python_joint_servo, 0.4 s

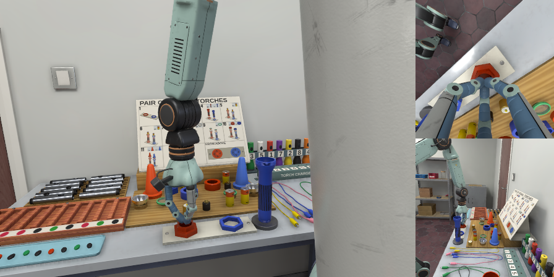R joints -14 40 116 -7 16 18, 395 111 49, 0 0 -100, 100 6 0, 0, tips 0 -9 147, 6 3 148, -8 4 148. Torso joints 272. Base. Camera -134 303 351, 88 -43 -19, -45 -89 -3
arm.servo_j([-0.251, 0.706, 2.021, -0.128, 0.282, 0.311])
arm.gripper.move(0.000)
arm.move_thumb(0.000, -0.009, 0.147)
arm.move_index(0.006, 0.003, 0.148)
arm.move_middle(-0.008, 0.004, 0.148)
torso.move(0.272)
base.move(0.000, 0.000, 0.000)

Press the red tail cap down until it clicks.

arm.servo_j([-0.254, 0.750, 2.010, -0.178, 0.247, 0.362])
arm.move_thumb(0.000, -0.004, 0.144)
arm.move_index(-0.001, -0.001, 0.144)
arm.move_middle(-0.001, 0.000, 0.144)
